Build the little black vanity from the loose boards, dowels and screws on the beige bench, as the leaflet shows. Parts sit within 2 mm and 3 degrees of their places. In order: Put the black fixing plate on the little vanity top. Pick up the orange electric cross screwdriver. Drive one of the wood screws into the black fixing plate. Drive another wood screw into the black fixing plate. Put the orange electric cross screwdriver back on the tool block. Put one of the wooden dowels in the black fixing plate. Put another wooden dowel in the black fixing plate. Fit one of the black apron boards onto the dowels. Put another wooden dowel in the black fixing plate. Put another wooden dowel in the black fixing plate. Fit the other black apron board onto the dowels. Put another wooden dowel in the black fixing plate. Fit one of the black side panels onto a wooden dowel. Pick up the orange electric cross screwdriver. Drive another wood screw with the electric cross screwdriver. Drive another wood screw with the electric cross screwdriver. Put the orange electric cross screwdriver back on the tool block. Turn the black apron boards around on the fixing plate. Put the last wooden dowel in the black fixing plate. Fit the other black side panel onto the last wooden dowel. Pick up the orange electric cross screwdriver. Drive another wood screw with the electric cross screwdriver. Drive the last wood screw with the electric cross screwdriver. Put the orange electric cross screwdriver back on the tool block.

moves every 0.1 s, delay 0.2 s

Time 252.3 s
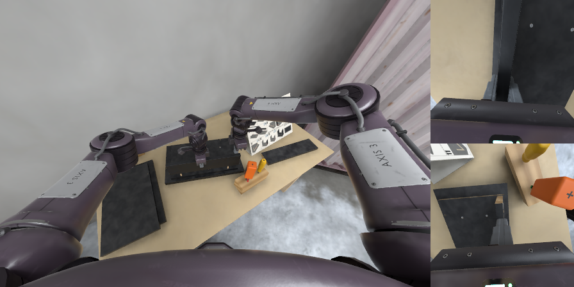C551 R531655363500600500517500402000e571549308 L485676356499600500484500599018e439578306 E500550

hold
hold
hold
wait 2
L499497497
hold
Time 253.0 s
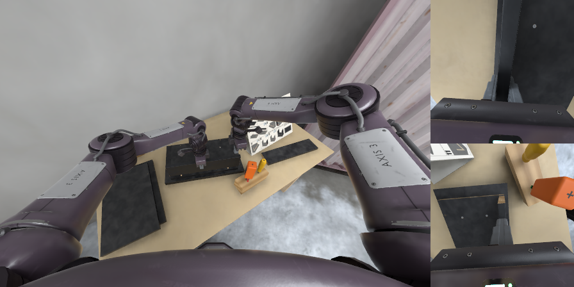C551 R531655363500600500517500402000e571549308 L485677355499600500484500599018e438579305 E500550

hold
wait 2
L500498499
hold
L500499499
hold
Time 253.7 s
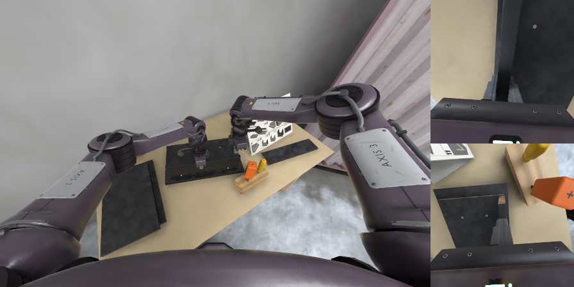C551 R531655363500600500517500402000e571549308 L485677355499600500484500599018e438579305 E500550

hold
L500498499
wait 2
L500499498
L500500497501499499500
L500501497
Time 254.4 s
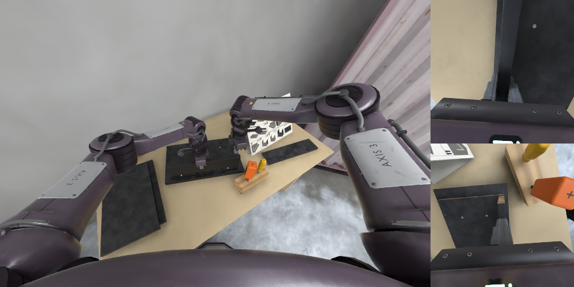C551 R531655363500600500517500402000e571549308 L485677355499600500484500599018e438579305 E500550

L500502498
L500502499
R501499498 L500502498
hold
L500500498500500499500
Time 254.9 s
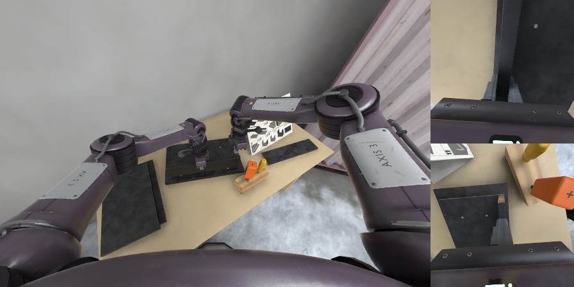C551 R531655363500600500517500402000e571549308 L485679355499600501483499599018e438580305 E500550

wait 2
L500502498
L500505498
L500507498
L500509498
L500511498
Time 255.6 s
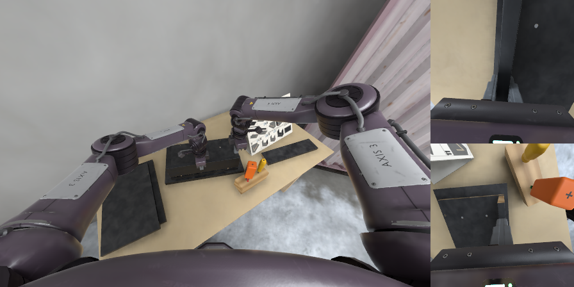C551 R531655363500600500517500402000e571549308 L485679355500600500483500599018e439580305 E500550

L500512498
L500512498
L500513498
hold
L500513498
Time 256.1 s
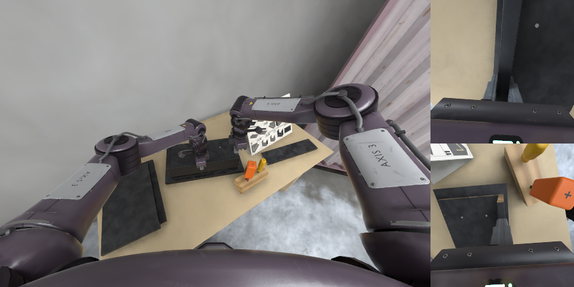C551 R531655364500600500517500402000e570549310 L485680356500600500483500599018e441581306 E500550

hold
hold
R500503500 L500511498
R500507500 L500510498500500500514
R500512501 L500508498
R500515500500501499500 L500506498
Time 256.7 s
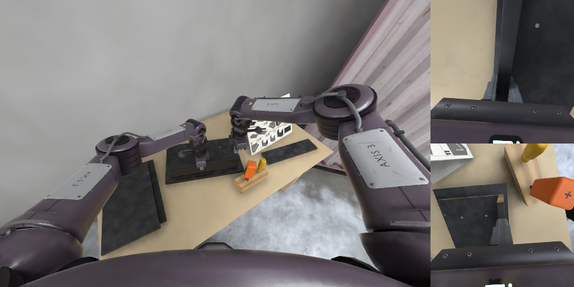C551 R531656364500600500517500402000e570550310 L485681356500600500483500599018e441581306 E500550

R500517500 L500504498
R500517499e494519500 L500495498501500499500
R500513497e495517500
R501510496e495514500
R500507498 L499497498
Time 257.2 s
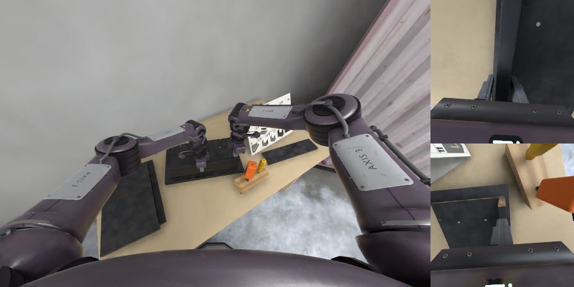C551 R531664363500600500517500401000e568556308 L485682354500600500483500599032e440581304 E500550

R500505499 L498494499
L494485498
L489476497500500500468
L481471495
L473471493
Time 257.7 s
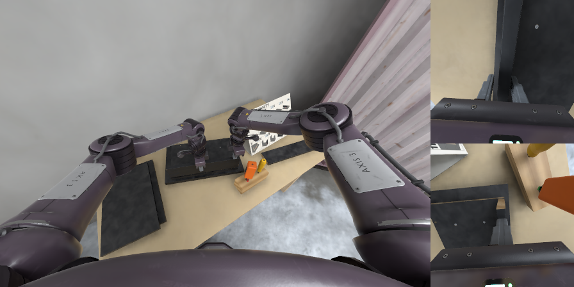C551 R531668363500600500517500401000e567560308 L484678354500600500484500599032e436580305 E500550

L463479492
L454488490
L451495489
L451499490
L459503492e476495487
